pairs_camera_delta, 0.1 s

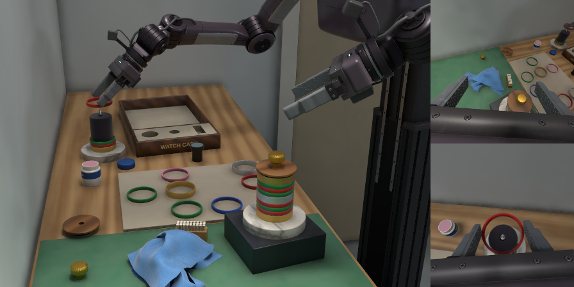R -307 -122 1441, -68 73 0, -37 -35 86, 69. L 133 -71 885, -82 43 38, 24 -35 91, 110. Base. Camera 587, 0 -93 -37

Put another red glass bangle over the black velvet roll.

R: position x=+0 y=+3 z=+1 grip=-6 | L: position x=+0 y=+0 z=+0 rotation rx=+0.0 ry=+0.0 rz=-0.1 | base forward=+0 left=+0 turn_left=+0.0
